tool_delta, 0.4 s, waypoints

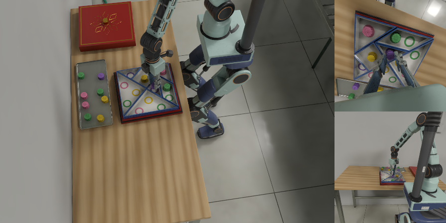R -70 1297 870, 0 100 0, 66 0 -75, 28. Base. Camera 1378, -1 88 48, 100 1 0

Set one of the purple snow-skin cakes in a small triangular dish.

R499500518500500500499 B500500500
